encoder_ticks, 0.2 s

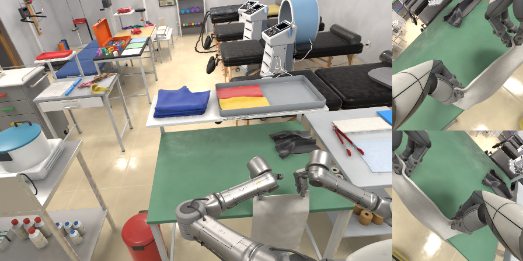R joints 45 17 -43 103 31 -104 52, 614 -26 80, -29 -4 -96, 95 14 -29, 0, tips 17 40 135, 26 54 136, 9 56 137, -11 51 131. L joints 56 51 -64 112 54 -77 60, 621 166 81, -28 5 -96, -94 20 28, 0, tips 17 -42 134, 26 -54 136, 6 -53 135, -11 -51 131. Torso joints 681. Base. Camera -148 423 1028, 82 0 -57, -7 -99 -10
2561,2240,1560,3215,2396,863,2645,0,17,40,135,26,54,136,9,56,137,-11,51,131,2687,2630,1318,3326,2664,1170,2727,0,17,-42,134,26,-54,136,6,-53,135,-11,-51,131,681,0,0,2048

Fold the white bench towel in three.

2573,2230,1565,3150,2424,873,2628,0,22,80,115,19,32,124,5,41,129,-11,51,131,2701,2602,1310,3261,2709,1163,2692,0,22,-77,116,18,-31,125,6,-44,129,-11,-51,131,681,0,0,2048
